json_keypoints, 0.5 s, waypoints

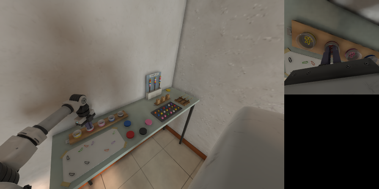R 807 -52 30, 0 0 -100, 54 -84 0, 9. Base. Camera 241 -56 551, 67 -54 -51, -62 -78 0
{"arm": {"points": [807.1, -52.3, 150.4, 799.4, -40.2, 30.4, 814.8, -64.6, 30.4]}, "base": [0.0, 0.0, 0.000]}

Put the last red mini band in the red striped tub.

{"arm": {"points": [807.2, -52.3, 147.3, 795.5, -33.9, 27.3, 819.0, -70.9, 27.4]}, "base": [-0.1, 0.1, 0.000]}
